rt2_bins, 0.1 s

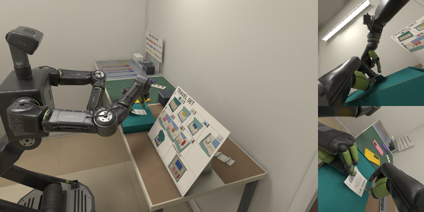R 580 14 85, 26 1 -97, -1 100 1, 4, tips 15 33 124, 16 60 125, 6 44 74, -10 40 66, -21 39 60. L 509 9 70, 92 0 -40, -39 -14 -91, 0, tips 15 -39 124, 17 -50 125, 7 -45 63, -10 -43 56, -22 -42 51. Base. Camera 310 -1076 680, 28 84 -47, 96 -29 6

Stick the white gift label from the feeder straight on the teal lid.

0 128 128 128 128 128 128 243 128 128 128 128 128 128 128 128 128 128 128 128 128 128 128 127 129 128 128 128 126 255 128 128 128 128 128 128 128 128 128 128 128 128 128 128 128 128 128 128
